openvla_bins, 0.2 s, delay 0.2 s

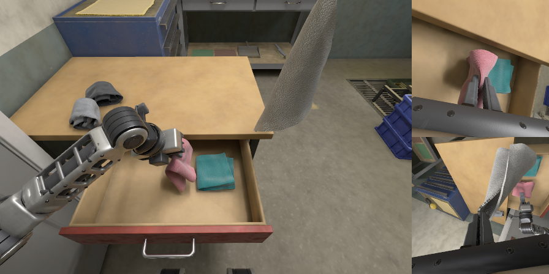R 203 -232 258, -51 10 85, 1 99 -11, 3. L -84 48 511, 27 30 92, 96 -20 -21, 10. Base. Head 0 49. Camera 1229, 0 -66 -75

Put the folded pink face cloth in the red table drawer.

128 128 128 128 128 128 0 130 129 129 129 147 111 14 128 128 128 128 128
